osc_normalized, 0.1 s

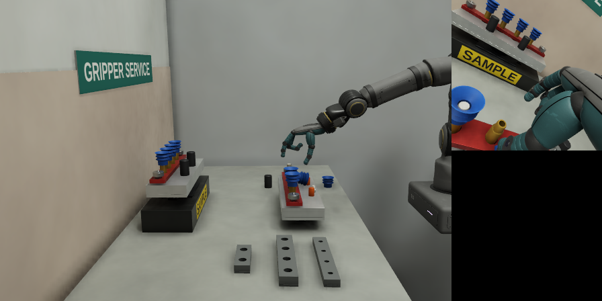R 577 170 147, 31 15 -94, 91 -32 25, 37, tips 13 6 105, 13 74 105, 5 37 62. Base. Camera 657 1385 413, 9 -98 -20, -100 -9 -3

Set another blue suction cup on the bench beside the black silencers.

[-0.021, -0.006, -0.013, 0.062, -0.041, -0.076, 0.07, 0.000, 0.000, 0.000, 0.000, 0.000, 0.000, -0.006, 0.000, 0.005, 0.000, 0.000, 0.000]
